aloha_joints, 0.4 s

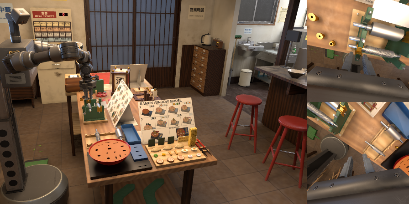R joints 109 29 -117 110 -68 9 119, 499 -220 279, 0 -1 -100, 77 -64 1, 30. L joints 89 11 -111 96 -69 -4 -4, 494 88 157, 2 0 -100, 2 -100 0, 29. Torso joints 861. Base. Camera 435 -1933 941, 28 88 -38, 96 -29 4
[1.551, 0.188, -1.936, 1.671, -1.203, -0.076, -0.071, 0.26, 1.906, 0.501, -2.048, 1.922, -1.187, 0.165, 2.075, 0.27, 0.861, 0.000, 0.000, 0.000]

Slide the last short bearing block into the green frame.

[1.656, 0.358, -1.968, 1.978, -1.201, -0.088, 0.044, 0.26, 1.914, 0.501, -2.044, 1.925, -1.192, 0.173, 2.078, 0.27, 0.857, 0.000, 0.000, 0.000]
